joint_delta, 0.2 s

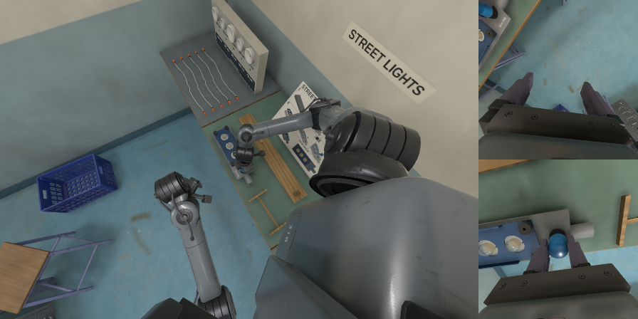R joints -1 49 -34 105 -68 -48 53, 275 -303 871, 0 0 -100, -82 57 0, 37. L joints 14 -7 -45 99 12 -115 34, 388 -53 1056, 0 0 -100, 0 100 0, 94. Torso joints 619. Base. Camera 183 -50 1725, 15 -31 -94, -91 -42 0

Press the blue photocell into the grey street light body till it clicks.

R498500499498507500494490 B500500500
